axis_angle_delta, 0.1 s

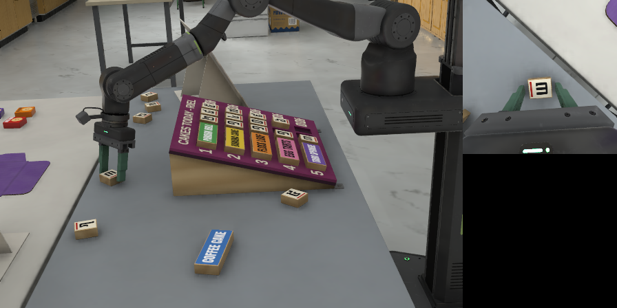R 794 249 824, 14 15 -98, 72 -69 0, 63. Base. Camera 461 1640 1424, 2 -93 -38, -100 0 -5

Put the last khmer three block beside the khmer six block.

position: 0.0 0.0 0.0; rotation: 0.52 -0.85 0.08 0.1; gripper: 3.4
